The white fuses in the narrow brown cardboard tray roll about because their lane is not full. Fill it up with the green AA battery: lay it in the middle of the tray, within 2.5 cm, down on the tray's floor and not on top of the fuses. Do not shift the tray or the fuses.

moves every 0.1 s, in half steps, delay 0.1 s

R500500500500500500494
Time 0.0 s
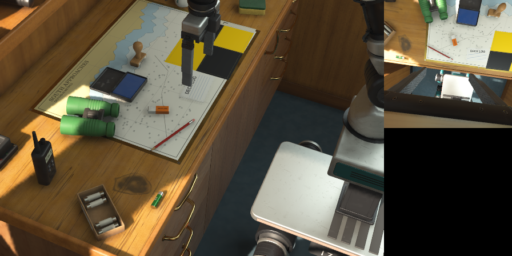C545 R516727535500600500541500591128e603642530

R497502490500494500500
R491506475501486503483
R480512447502472505500
R470520419502458507485
R463528399501446509500
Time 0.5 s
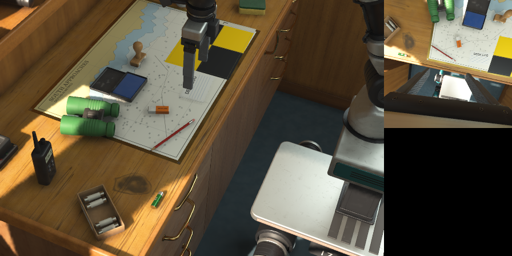C545 R513729527498600501527500596092e602642528

R458534389502438512484
R459538387500434511500
R460540385500434511485
R458546389497434512500
R460550389496432511484
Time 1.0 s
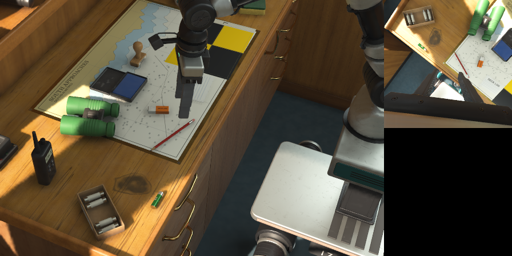C545 R505736505491600499483500599061e596645525

R460558394496432511500
R463564399494432510489
R464572402493432512500
R467580409492430510500
R471588422490432509500
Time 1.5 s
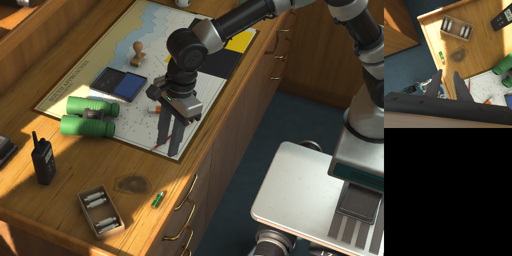C545 R497750481486598488435500576034e585652522

R475596434491436507500
R482588452491448507500
R489570468493462506500
R495544485495478502500
R498520495497490501500
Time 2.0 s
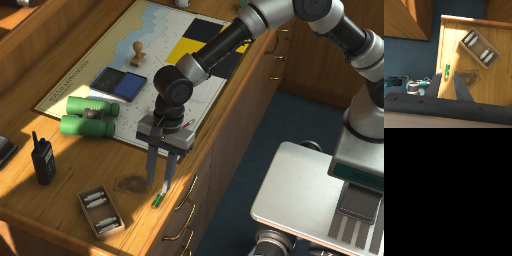C545 R492769469489597477410500543034e572664523

R499506497
hold
hold
R500502500500500500496
R500514500
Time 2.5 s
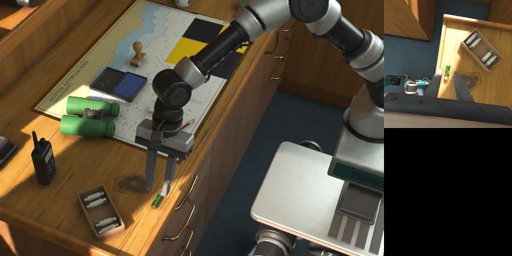C545 R492770469489597476409500541033e570665524

R499530497500500500496
R499544497
R499546497
R500538500
R500526500
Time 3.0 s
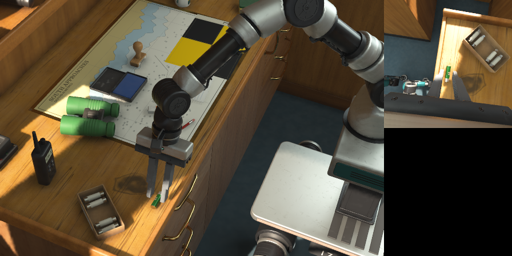C545 R492778468490597476409500541026e568668523

hold
hold
hold
R500500500500500500474
hold
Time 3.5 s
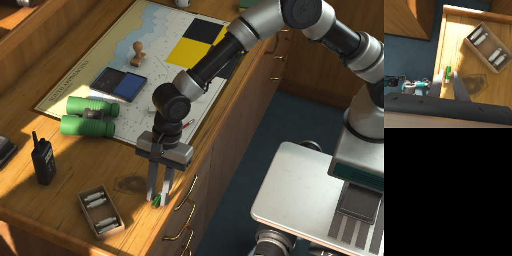C545 R492780468489597476409500541026e567669523

hold
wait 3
R496482500500504500500
R486464497500512500500
R459444488500526500500
R432440477500540500500
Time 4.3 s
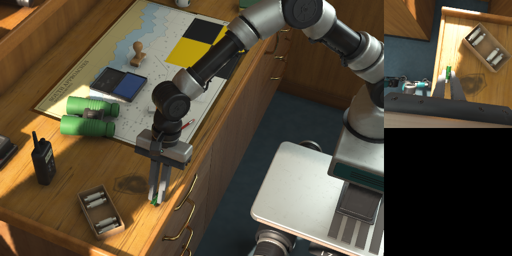C545 R491777468489597476410500543013e568668523

R405452469500552500500
R389472465500560500500
R385492465502560501500
R391506465501554503500
R410514471501544503500
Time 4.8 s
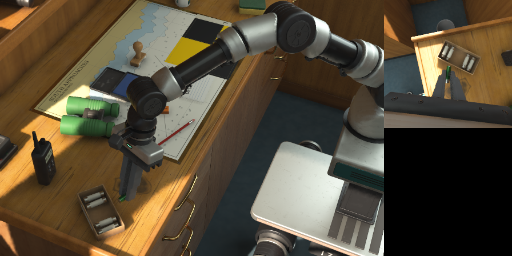C545 R471768462482597482433501574013e562679510

R433516478499532502500
R462512487499520502500
R481506494
hold
hold
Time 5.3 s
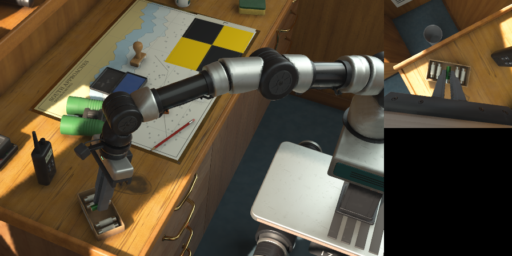C545 R458771458478597488452500588013e555700499

R500500500
hold
R500506500
R500516500
R502526501
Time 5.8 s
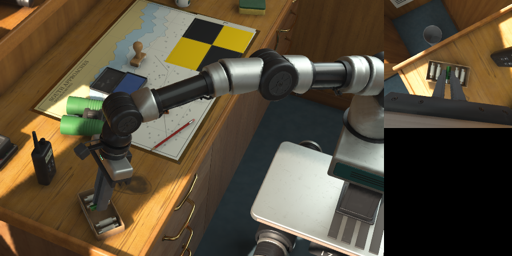C545 R458772458478597488452500588013e555701499

R502530501
R499528502
R500524500
R498518499
R500512500
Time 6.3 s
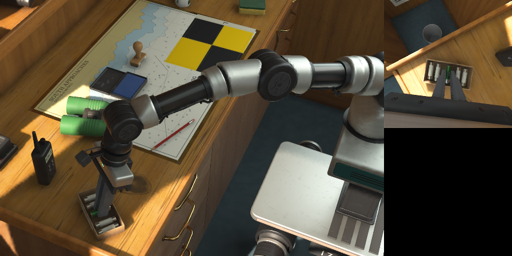C545 R458778458478597487452500588013e555701499

hold
hold
hold
R500500500500500500510
R500500500500500500507
hold
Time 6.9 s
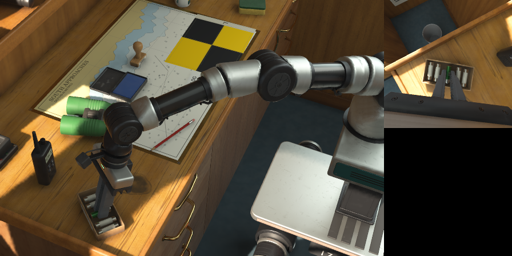C545 R458779458478597488452500588021e555702500

hold
R500498500
R500488500
R500470500
R502444501
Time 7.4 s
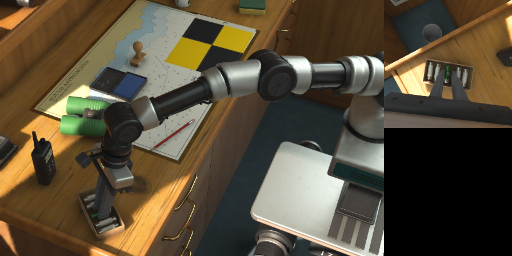C545 R458778458478597488452500588020e555701500

R507424503
R517408505
R525408508500500500529
R526418510
R524436510500502500540
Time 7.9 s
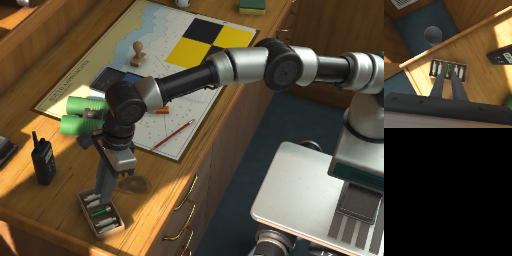C545 R460762458477597487452500588023e558692501

R517458507500500500525
R509476504500500500500
R504490501
hold
hold
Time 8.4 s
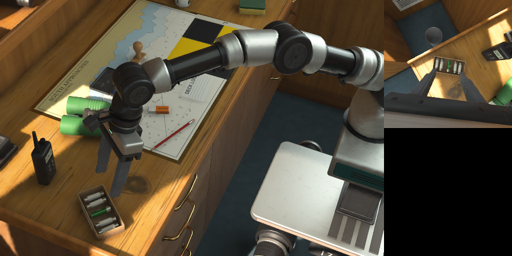C545 R464753460477597488452500588070e561684503

hold
hold
hold
hold
hold
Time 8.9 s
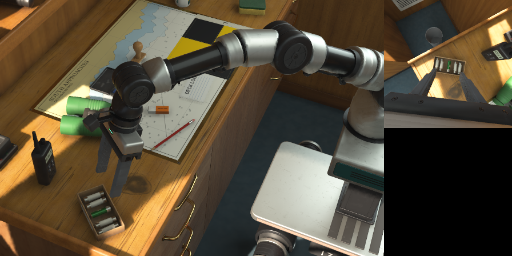C545 R464753460477597487452500588070e561684503

hold
hold
hold
hold
hold
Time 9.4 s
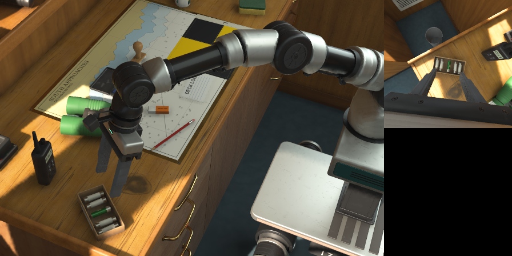C545 R464753460477597487452500588070e561684503

done
